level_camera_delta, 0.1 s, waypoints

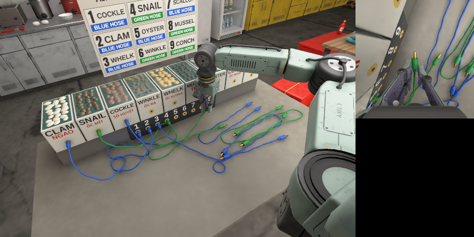R 97 521 647, 7 99 8, 80 0 -60, 13. Base. Camera 608, -4 67 75, 100 6 0

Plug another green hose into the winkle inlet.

R447475458498463501487 B500500500
